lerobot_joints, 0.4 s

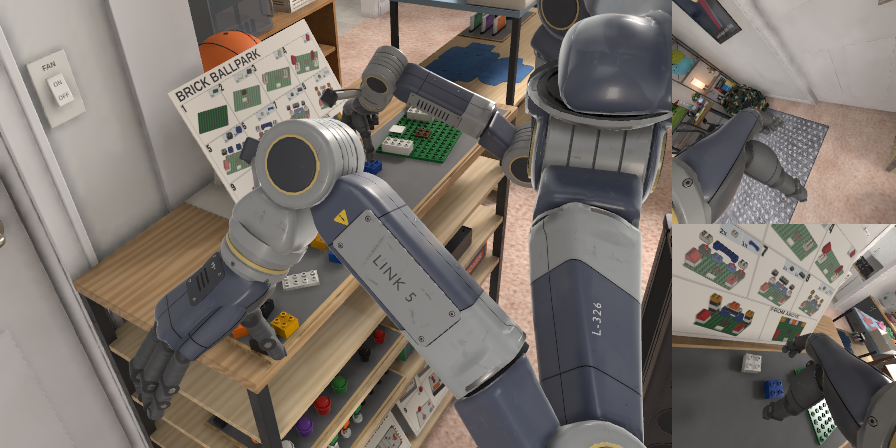R joints 40 16 -31 99 -17 -86 41, 475 -368 79, 0 -1 -100, 61 -79 1, 89, tips 15 -5 124, 24 99 125, 6 99 125, -10 40 66, -22 39 59. L joints 85 71 -61 119 53 -102 49, 402 411 296, 0 0 -100, -82 -57 0, 96, tips 15 12 123, 21 -106 124, 4 -106 125, -13 -107 122, -28 -104 102. Torso joints 687. Base. Camera 144 747 755, 27 -75 -60, -96 -28 -9
{"right_j1.pos": 39.6, "right_j2.pos": 16.1, "right_j3.pos": -30.9, "right_j4.pos": 99.5, "right_j5.pos": -17.3, "right_j6.pos": -85.6, "right_j7.pos": 41.4, "right_grip.pos": 93, "right_thumb_x.pos": 14.9, "right_thumb_y.pos": -5.5, "right_thumb_z.pos": 124.1, "right_index_x.pos": 23.5, "right_index_y.pos": 98.8, "right_index_z.pos": 125.5, "right_middle_x.pos": 6.2, "right_middle_y.pos": 98.5, "right_middle_z.pos": 125.5, "right_ring_x.pos": -9.8, "right_ring_y.pos": 40.0, "right_ring_z.pos": 66.0, "right_little_x.pos": -21.6, "right_little_y.pos": 38.7, "right_little_z.pos": 59.1, "left_j1.pos": 85.3, "left_j2.pos": 70.9, "left_j3.pos": -61.3, "left_j4.pos": 119.1, "left_j5.pos": 52.5, "left_j6.pos": -101.8, "left_j7.pos": 48.6, "left_grip.pos": 100, "left_thumb_x.pos": 15.1, "left_thumb_y.pos": 12.0, "left_thumb_z.pos": 123.1, "left_index_x.pos": 21.1, "left_index_y.pos": -105.7, "left_index_z.pos": 124.2, "left_middle_x.pos": 4.0, "left_middle_y.pos": -106.2, "left_middle_z.pos": 125.3, "left_ring_x.pos": -12.5, "left_ring_y.pos": -106.9, "left_ring_z.pos": 121.5, "left_little_x.pos": -28.1, "left_little_y.pos": -104.4, "left_little_z.pos": 102.2, "t1.pos": 687.4, "forward.pos": 0.0, "left.pos": 0.0, "turn_left.pos": 0.0}

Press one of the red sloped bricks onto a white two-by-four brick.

{"right_j1.pos": 33.1, "right_j2.pos": 18.3, "right_j3.pos": -38.2, "right_j4.pos": 98.8, "right_j5.pos": -12.3, "right_j6.pos": -84.6, "right_j7.pos": 39.4, "right_grip.pos": 93, "right_thumb_x.pos": 15.0, "right_thumb_y.pos": -5.4, "right_thumb_z.pos": 124.1, "right_index_x.pos": 23.4, "right_index_y.pos": 98.7, "right_index_z.pos": 125.4, "right_middle_x.pos": 6.2, "right_middle_y.pos": 98.4, "right_middle_z.pos": 125.5, "right_ring_x.pos": -9.8, "right_ring_y.pos": 40.0, "right_ring_z.pos": 65.6, "right_little_x.pos": -21.4, "right_little_y.pos": 38.7, "right_little_z.pos": 59.2, "left_j1.pos": 85.3, "left_j2.pos": 70.9, "left_j3.pos": -61.2, "left_j4.pos": 119.1, "left_j5.pos": 52.6, "left_j6.pos": -101.8, "left_j7.pos": 48.6, "left_grip.pos": 100, "left_thumb_x.pos": 15.1, "left_thumb_y.pos": 12.0, "left_thumb_z.pos": 123.1, "left_index_x.pos": 21.1, "left_index_y.pos": -105.7, "left_index_z.pos": 124.2, "left_middle_x.pos": 4.0, "left_middle_y.pos": -106.2, "left_middle_z.pos": 125.3, "left_ring_x.pos": -12.5, "left_ring_y.pos": -106.9, "left_ring_z.pos": 121.5, "left_little_x.pos": -28.1, "left_little_y.pos": -104.4, "left_little_z.pos": 102.2, "t1.pos": 687.2, "forward.pos": 0.1, "left.pos": 0.0, "turn_left.pos": 0.0}
